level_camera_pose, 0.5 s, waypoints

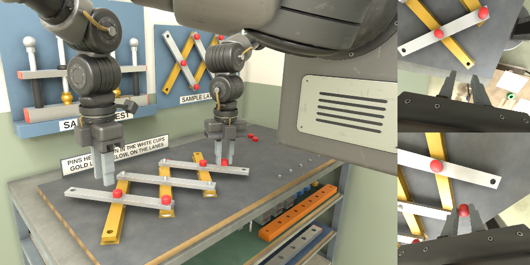R 77 329 788, 0 100 0, 97 0 25, 22. L -193 271 557, 0 100 0, 67 0 -74, 32. Camera 433, 0 30 95, 100 -1 0
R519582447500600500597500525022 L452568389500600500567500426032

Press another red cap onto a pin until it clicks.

R509582435500600501598500521000
